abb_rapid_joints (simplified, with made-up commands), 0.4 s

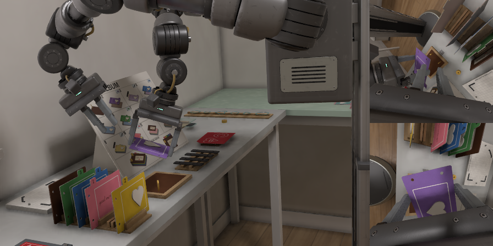R joints 102 -6 -114 110 -63 -18 -74, 456 40 134, 32 13 -94, 93 14 34, 99. L joints 109 5 -133 69 -60 63 75, 537 117 215, -48 -20 -85, 84 16 -51, 24. Torso joints 763. Base. Camera 42 1255 499, 24 -94 -24, -97 -23 -8
T_ROB_R: MoveAbsJ [101.9,-6.4,-114.1,110.2,-63.1,-17.6,-74.3], v10, fine, tool0;
T_ROB_R: g_MoveTo 99.2;
T_ROB_L: MoveAbsJ [108.9,5.5,-133.4,68.5,-59.6,63.2,75.4], v10, fine, tool0;
T_ROB_L: g_MoveTo 23.8;
Set_torso [762.8];
Set_base [0.0,0.0,0.0];

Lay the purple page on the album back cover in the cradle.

T_ROB_R: MoveAbsJ [97.3,-4.9,-115.1,100.0,-63.1,-5.3,-71.8], v150, fine, tool0;
T_ROB_R: g_MoveTo 95.3;
T_ROB_L: MoveAbsJ [111.1,10.3,-130.1,79.7,-59.8,44.3,68.5], v150, fine, tool0;
